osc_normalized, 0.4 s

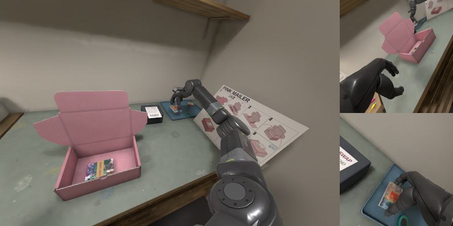R 522 -665 62, 0 1 -100, 93 -38 -1, 72, tips 15 -6 125, 23 80 125, 6 81 125, -10 42 56, -22 42 51. L 433 141 118, 18 -27 -95, -51 80 -32, 40, tips 15 -20 125, 21 -75 125, 5 -75 125, -9 -38 58, -21 -38 54. Base. Head -50 26. Camera 153 -73 458, 47 -69 -55, -76 -64 15

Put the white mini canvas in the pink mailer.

[-0.240, 0.412, 0.282, 0.010, 0.027, -0.014, -0.19, 0.000, 0.000, 0.000, 0.000, 0.000, 0.000, 0.000, 0.000, 0.000, 0.000, 0.000, 0.000, 0.000, 0.000, 0.000, -0.002, 0.002, 0.001, 0.000, 0.000, 0.000, 0.17, 0.000, 0.000, 0.000, 0.000, 0.000, 0.000, 0.000, 0.000, 0.000, 0.000, 0.000, 0.000, 0.000, 0.000, 0.000, 0.000, 0.000, 0.000, 0.000, 0.000]
